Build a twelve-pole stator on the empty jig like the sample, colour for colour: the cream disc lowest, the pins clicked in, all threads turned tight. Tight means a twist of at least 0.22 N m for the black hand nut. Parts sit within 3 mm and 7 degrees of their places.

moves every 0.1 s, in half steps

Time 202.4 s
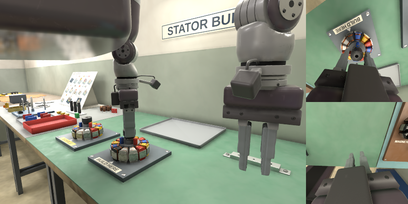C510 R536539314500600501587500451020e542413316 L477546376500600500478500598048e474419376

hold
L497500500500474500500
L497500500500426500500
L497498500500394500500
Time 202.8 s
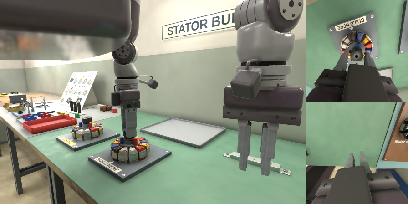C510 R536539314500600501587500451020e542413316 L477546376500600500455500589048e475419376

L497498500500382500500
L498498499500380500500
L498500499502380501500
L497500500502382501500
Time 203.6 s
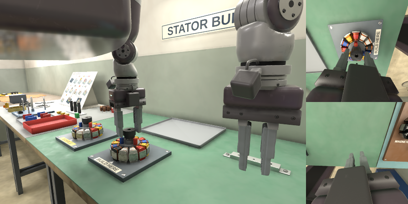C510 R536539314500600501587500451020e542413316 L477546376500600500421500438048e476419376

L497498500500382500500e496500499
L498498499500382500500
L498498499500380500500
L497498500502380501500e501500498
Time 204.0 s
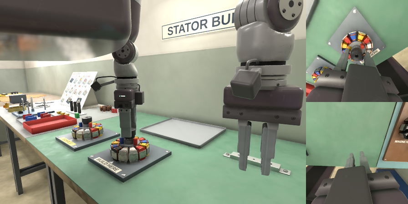C510 R536539314500600501587500451020e542413316 L477546375500600500497500400048e476419376

L497500500502380501500
L497500500500380500500
L497498500500382500500
L497498500501380498500
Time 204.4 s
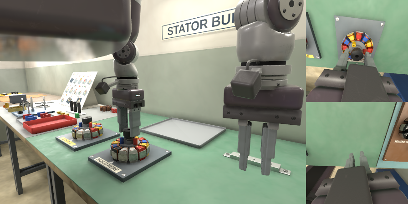C510 R536539314500600501587500451020e541413316 L477546376500600500576500435048e475419376

L497498500501380498500
L497500500500380500500
L497500500500380500500
L497498500500380500500
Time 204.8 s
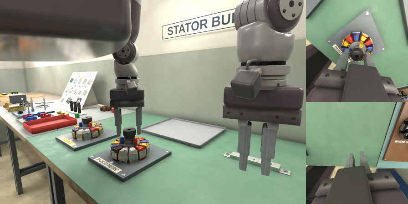C510 R536539314500600501587500451020e542413316 L477546376500600500598500518048e476419376

Re502500501 L497498500501382498500e496500499
L500498500501380498500
L498500499500380500500
L497500500500406500500
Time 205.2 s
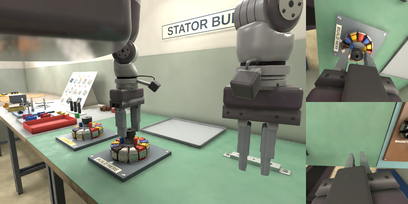C510 R536539314500600501587500451020e542413316 L477546376500600500549500587048e475419376

L497498500500454500500
L497498500500488500478
hold
hold
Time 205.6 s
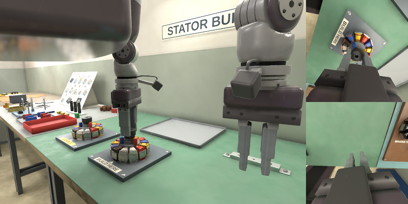C510 R536539314500600501587500451020e542413316 L477546376500600500530500596036e476419376

hold
L498500499500526500500
L498500499500574500500
L498500499500608500500
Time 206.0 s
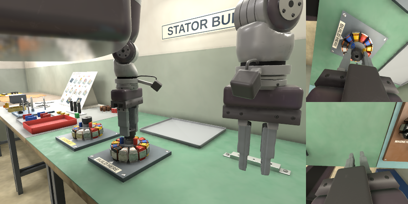C510 R536539314500600501587500451020e542413316 L477546376500600500552500586036e475419376

L498500499500620500500
L498500499498620499500
L497500498498622499500
L497500498498622499500
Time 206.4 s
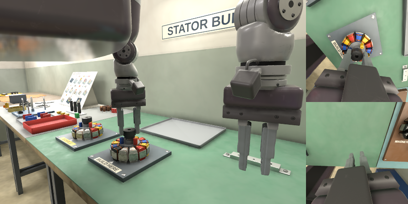C510 R536539314500600501587500451020e542413316 L477546376500600500599500515036e474419376

L497500498497622500500e504502501
L496500499499620502500
L496500499499622502500e503502502
L496500499497622500500
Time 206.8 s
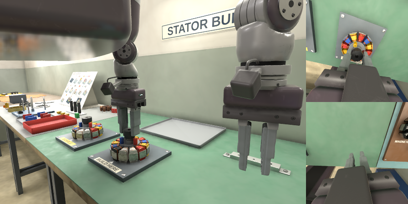C510 R536539314500600501587500451020e542413316 L477546376500600501574500433036e474419376

L494500498499622502500e502500501
L494500498499622502500
L494500498499622502500
L494500501499620502500
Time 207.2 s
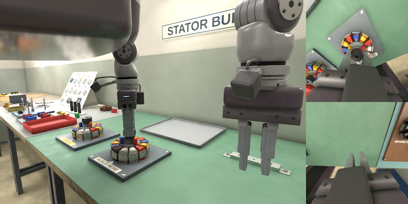C510 R536539314500600501587500451020e542413316 L477546376500600500495500400036e474419376

L494500501499620502500e502500504
L494500501499622502500
L494500501499622502500
L494500501499620502500e499500502
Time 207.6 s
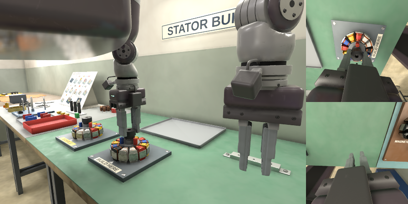C510 R536540314500600501587500451020e542413316 L477546375501600500419501442036e474419376

L494500501499618502500
Re498500499 L494500501499620502500e506500502
L496500502499620502500
L496500502499620502500
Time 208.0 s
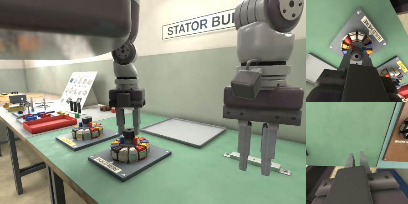C510 R536540314500600501587500451020e542413316 L477546375501600500403501526036e474419376

L496500502499620502500e499500502
L496500502499620502500e502500501
L497500500499620502500e502500501
L497500500500592500500e500500500
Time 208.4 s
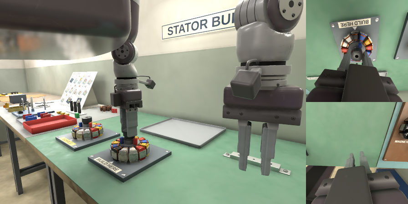C510 R536540314500600501587500451020e542414316 L477546375500600500459500591036e473419376

L497500500500546500500
hold
hold
L497500500500500500512
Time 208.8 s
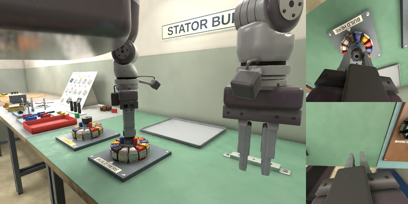C510 R536539314500600501587500451020e542413316 L477546376500600500478500598036e474419376

hold
hold
hold
L497498500500492500500
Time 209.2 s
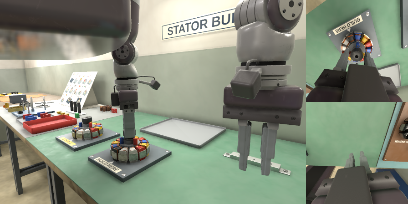C510 R536539314500600501587500451020e542413316 L477546376500600500478500598048e474419376

L497498500502450501500
L498498499502406501500
L498498499501386498500
L497498500501382498500e497500500
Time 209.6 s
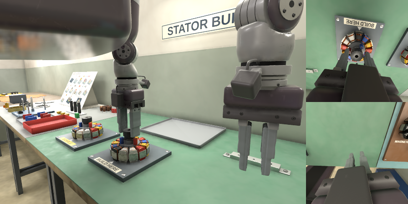C510 R536539314500600501587500451020e542413316 L477546376500600500422500563048e473419376

L497500500500380500500e502500501
L499500502500380500500
L499498502500380500500
L498498499500380500500
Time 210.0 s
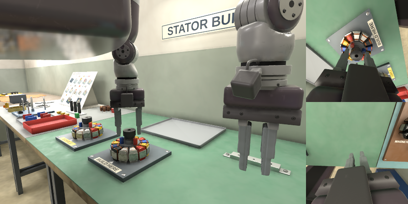C510 R536539314500600501587500451020e542413316 L477546376500600500402500479048e473419376

Re498500499 L498500499500380500500e512500497
L497500500502380501500
L497498500502380501500
L497498500501382498500
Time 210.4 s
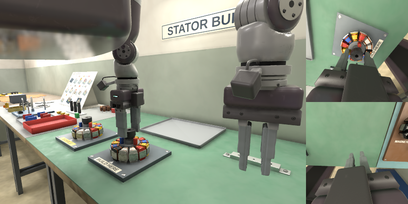C510 R536539314500600501587500451020e542413316 L477546376500600500455500411048e475419376

L497498500501380498500
L497500500500380500500
L497500500500380500500
L497498500500380500500
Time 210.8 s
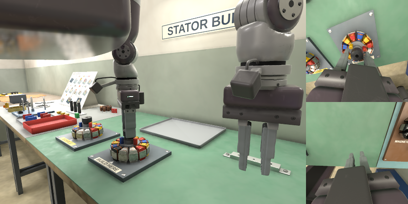C510 R536539314500600501587500451020e542413316 L477546376500600500540500409048e475419376

L497498500500380500500
L497498500500380500500
L498500499501380498500
L498500499501380498500
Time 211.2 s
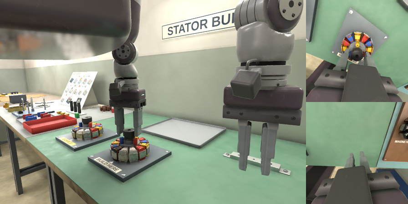C510 R536539314500600501587500451020e542413316 L477546375500600500597500474048e475419376

L497498500500382500500
L497498500500382500500
L497500500500380500500
L497500500500380500500e494500501
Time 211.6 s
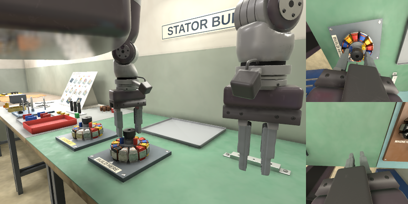C510 R536539314500600501587500451020e542413316 L477546376500600500582500558048e475419376

L497498500500380500500
L497498500503388500500e498500499
L499498502503428500500
L498498499500474500478
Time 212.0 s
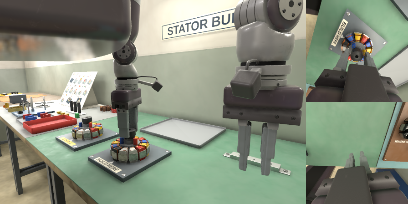C510 R536539314500600501587500451020e541413316 L477546376500600500530500595048e474419376

L498498499
hold
hold
L497500500500508500500
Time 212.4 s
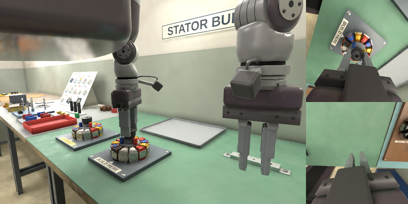C510 R536539314500600501587500451020e541413316 L477546376500600500531500595036e474419376

L497500500500548500500
L497500500500594500500
L497500500498616499500
L497500500498620499500
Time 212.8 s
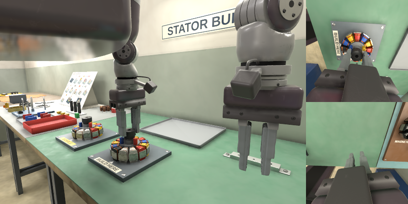C510 R536539314500600501587500451020e541413316 L477546376500600500583500555036e474419376

L496500499500620500500e503502500
L496500499499620502500
L496500499499620502500
L496500499499620502500
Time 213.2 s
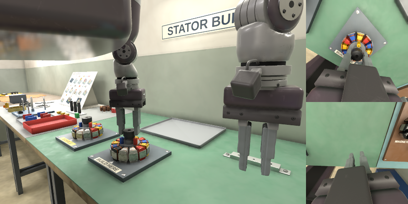C510 R536540314500600501587500451020e542413316 L477546376500600501596500471036e475419376

L496500499499620502500
L496500499499620502500e499502502
L496500499499620502500
L496500499499620502500
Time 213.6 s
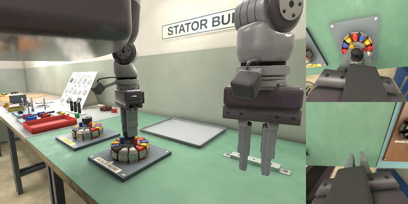C510 R536540314500600501587500451020e541413316 L477546376501600500548500412036e475419376

L496500499499620502500
L494500501499620502500
L494500501499620502500
L494500501500620503500
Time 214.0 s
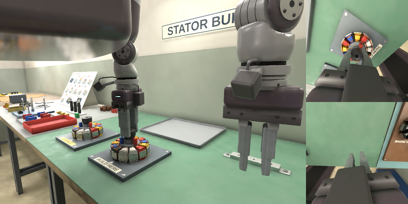C510 R536539314500600501587500451020e541413316 L477546376501600500452500412036e475419376

L494500501500620503500
L494500501499622502500
L494500501499620502500e506502499
L494500501499620502500
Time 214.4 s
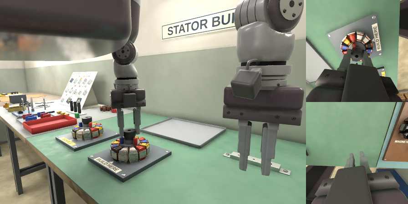C510 R536539314500600501587500451020e541413316 L477546375501600500402501482036e475419376

L496500502499618502500e504502501
L496500502499620502500
L496500502499620502500e503502500
L496500502499620502500e503500500
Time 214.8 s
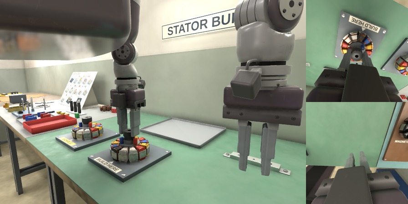C510 R536539314500600501587500451020e542413316 L477546375501600500417501556036e474419376

L497500500499620502500e503500500
L497500500500612500500e503502500
L497500500500570500500
hold
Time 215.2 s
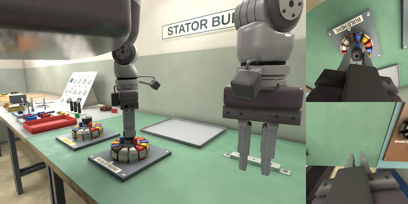C510 R536539314500600501587500451020e542413316 L477547376500600500477500597036e475419376

L497500500500504500500
hold
hold
L497500500500500500512
hold
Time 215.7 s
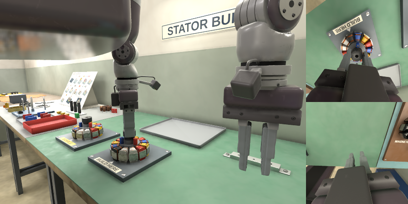C510 R536539314500600501587500451020e542413316 L477547376500600500479500598047e475419376

hold
hold
L497498500500490500500
L497498500500450500500
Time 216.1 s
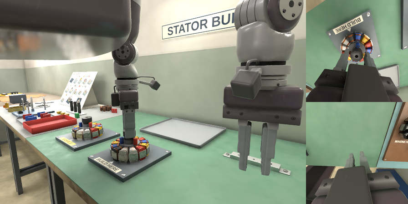C510 R536539314500600501587500451020e542413316 L477547376500600500472500596048e475420376

L497498500502406501500
L498500499502384501500
L498500499501380498500e493500499
L498498499501380498500
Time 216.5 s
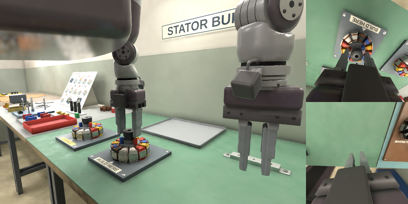C510 R536540314500600501587500451020e542413316 L477547376500600500410500543048e475420376

L497498500500382500500
L499498502500382500500
L499500502502382501500e498500499
L497500500502380501500
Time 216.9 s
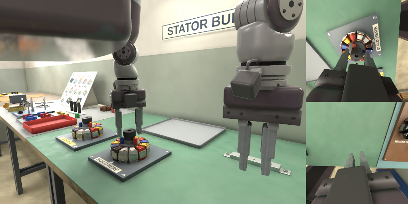C510 R536539314500600501587500451020e541413316 L477547376500600500405500468048e475420376

L496498499500380500500
L497498500501380498500
L497500500501380498500
L497500500500380500500
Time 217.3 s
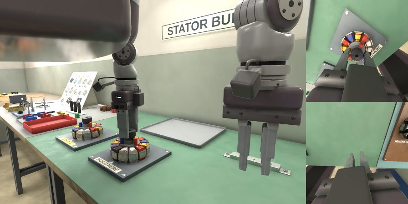C510 R536539314500600501587500451020e541413315 L477547376500600500476500403048e474420376

L497498500500380500500e507500501
L500498500500382500500
L500500500500380500500
L497500500500380500500
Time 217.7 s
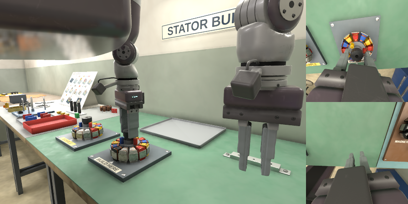C510 R536540314500600501587500451020e542414316 L477547376500600500560500420048e475420376

L497498500501380498500
L497498500501380498500
L497498500500380500500
L497498500500382500500
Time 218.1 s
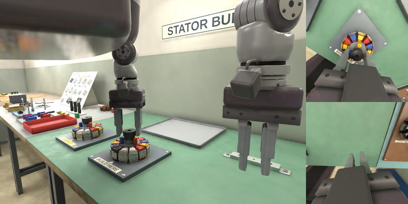C510 R536539314500600501587500451020e542413316 L477547376500600500600500495048e474420376

L497500500500380500500
L498500499500380500500
L498498499501380498500
L497498500503380500500
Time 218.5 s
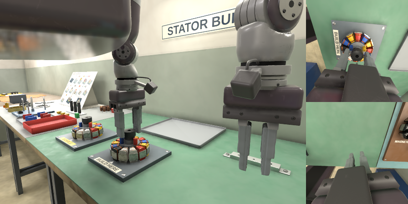C510 R536539314500600501587500451020e542413316 L477547376500600500566500575048e475420376

L497498500500388500500
L497498500500430500500
L497500500500474500478
L497500500500496500500
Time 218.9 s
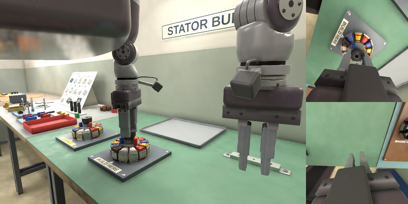C510 R536539314500600501587500451020e542413316 L477547376500600500530500595036e474420376

hold
hold
L498500499500508500500
L498500499500550500500
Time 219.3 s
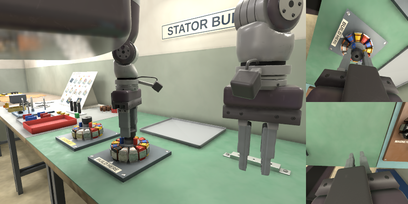C510 R536539314500600501587500451020e542413316 L477547376500600500536500593036e474420376

L498500499500594500500
Re498500499 L498500499498616499500e506500499
L498500499498622499500
L497500498498622499500
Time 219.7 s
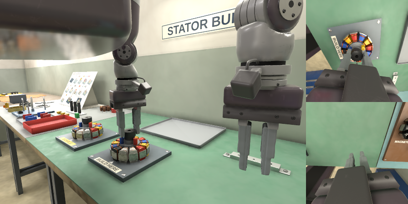C510 R536539314500600501587500451020e541413316 L477547376500600501593500537036e473420376

Re498500499 L497500498497622500500e507500501
L497500498499622502500
L497500498499622502500
L494500498499622502500
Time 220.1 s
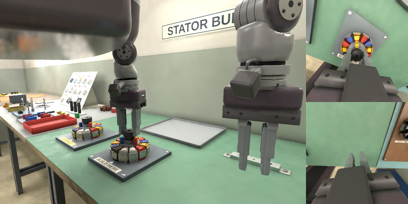C510 R536539314500600501587500451020e541413315 L477547376501600501587500451036e474420376

L494500498499622502500
L494500498499620502500
L494500498499622502500
L494500498499622502500
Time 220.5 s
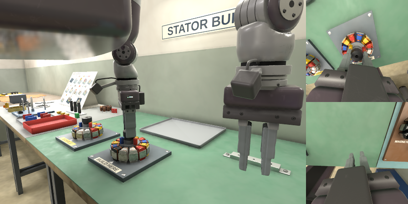C510 R536539314500600501587500451020e541413315 L477547376501600500517500401036e475420376

L493500499499620502500
L493500499500622503500
L493500499500622503500
L494500501500622503500
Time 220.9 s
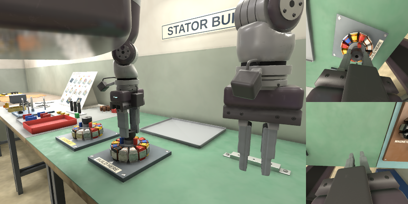C510 R536539314500600501587500451020e541413315 L477547375501600500434501425036e475420376

L494500501500622503500
L494500501499620502500
L494500501499620502500
L496500502499622502500
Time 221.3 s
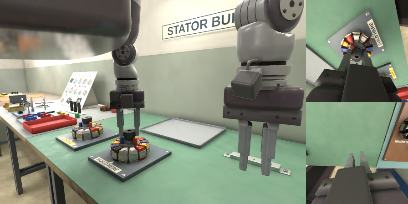C510 R536539314500600501587500451020e541413316 L477547375501600500400501503036e475420376

Re498500499 L496500502499622502500e504500501
L496500502499620502500
Re498500499 L496500502499620502500e507500501
L496500502500620500500
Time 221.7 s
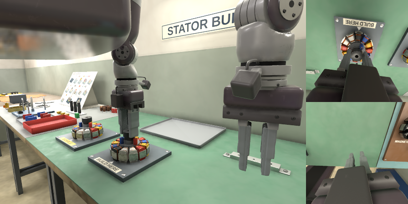C510 R536539314500600501587500451020e541413315 L477547375501600500431500573036e476420376

L497500500500612500500
L497500500500570500500
L497498500500526500500
hold
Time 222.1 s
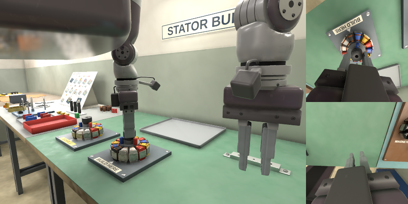C510 R536539314500600501587500451020e541413315 L477547376500600500478500598036e476420376

hold
L497498500502500501512
hold
hold
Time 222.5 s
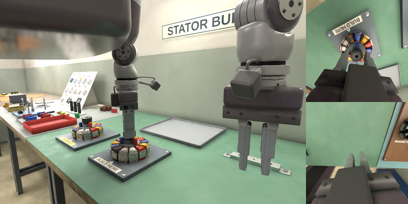C510 R536539314500600501587500451020e541413315 L477547376500600500479500598048e476420376

hold
L500500500500492500500
L497500500500454500500
L497500500500412500500
